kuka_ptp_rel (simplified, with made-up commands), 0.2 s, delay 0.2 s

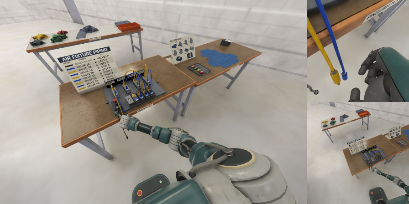R joints 28 11 -53 76 5 -86 110, 523 -18 806, 0 29 -96, 50 -83 -25, 15, tips 17 26 106, 17 68 107, 6 43 74, -10 40 66, -21 39 60. Torso joints 846. Base. Head -23 50. Camera 122 -33 1563, 59 -25 -77, -39 -92 0

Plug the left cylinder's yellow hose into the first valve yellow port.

PTP_REL {A1 0.29, A2 -0.51, A3 0.01, A4 -1.07, A5 -0.08, A6 0.53, A7 -0.06}
GRIP(15.0)
